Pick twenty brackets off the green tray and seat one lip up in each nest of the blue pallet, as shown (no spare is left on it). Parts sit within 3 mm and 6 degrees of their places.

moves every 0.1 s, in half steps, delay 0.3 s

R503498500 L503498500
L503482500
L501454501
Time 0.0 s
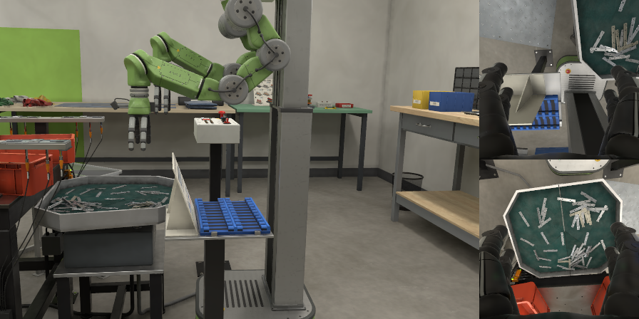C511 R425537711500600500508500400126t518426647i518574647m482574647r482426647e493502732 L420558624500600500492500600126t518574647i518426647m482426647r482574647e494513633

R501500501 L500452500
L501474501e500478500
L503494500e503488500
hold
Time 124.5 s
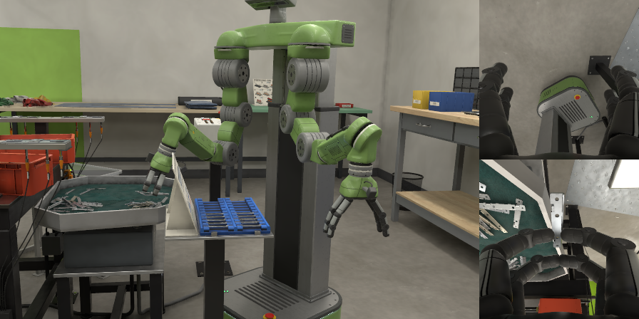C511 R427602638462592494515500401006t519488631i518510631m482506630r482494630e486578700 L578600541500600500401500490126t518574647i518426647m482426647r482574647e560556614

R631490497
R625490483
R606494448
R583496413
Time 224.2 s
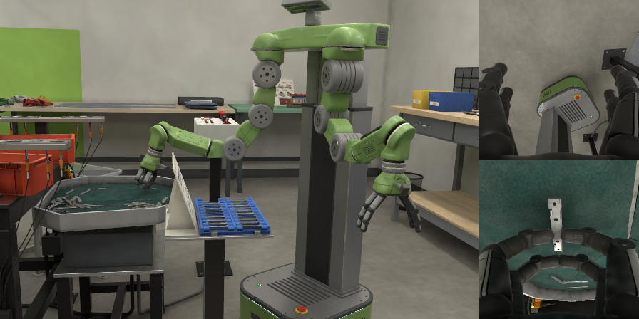C511 R400621729466594507480500402006t518487631i518510630m482506629r482493630e497576725 L603599552500600500400500496126t518574647i518426647m482426647r482574647e589558624

hold
R503498500
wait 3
R509484487
R520468467500498500500
R539462435500496500500
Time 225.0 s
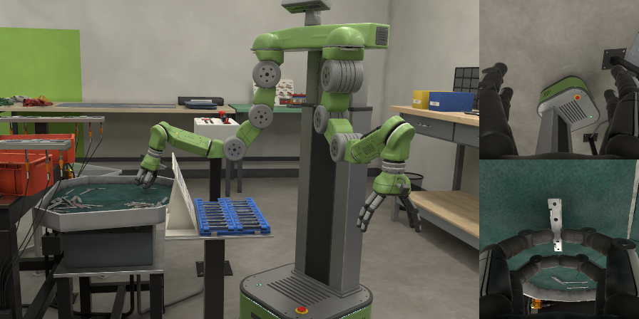C511 R400621729467594507480500402006t518487631i518510630m482506629r482493630e497576725 L603599552500600500400500496126t518574647i518426647m482426647r482574647e589558624

R552468409500494500500m500497498r500504498
R562478392500492500500t500505497i500495498m500496498
R565486389499490499500i500494497m500495497r500505497
R567492387499488499500t500506496i500493497m500494497r500506497
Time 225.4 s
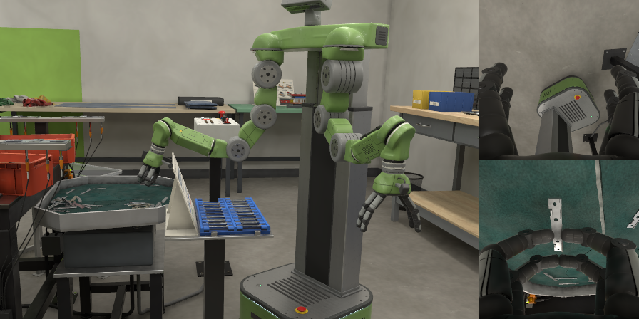C511 R406615719466594506482500402006t518487631i518510630m482506629r482493630e500576723 L603599552500600500400500496126t518574647i518426647m482426647r482574647e589558624

R566498384499488499500i500492496
R566500384499488499500t500506496m500493497r500507497
R569500384499488499500i500491495r500507496
R572498387497486500500
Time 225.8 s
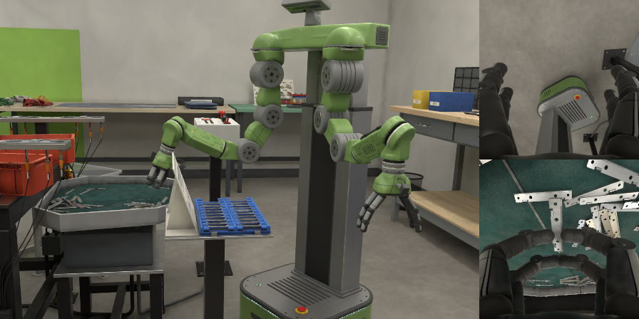C511 R419613696466594504490501401006t518488631i518510631m482506629r482494629e508578718 L603599552500600500400500496126t518574647i518426647m482426647r482574647e589558624

R578498392499486499500
R586486402499488499500
R591468410499488499500
R593456414499488499500
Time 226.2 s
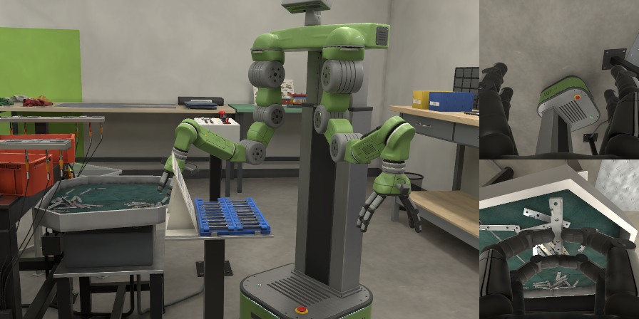C511 R436612669465594501500501400006t518488631i518510631m482505630r482494630e514579714 L603599552500600500400500496126t518574647i518426647m482426647r482574647e589558624

R590450415499490499500
R590450415499490499500
R589456413499492499500
R583472411499494499500
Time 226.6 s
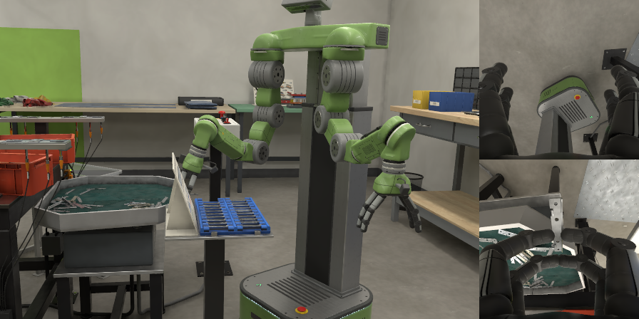C511 R453606652465594498507501400006t518488631i518510631m482505630r482494630e516577711 L603599552500600500400500496126t518574647i518426647m482426647r482574647e589558624

R570490412e505476447 Le500502500
R541510429
R512524449
R496528472
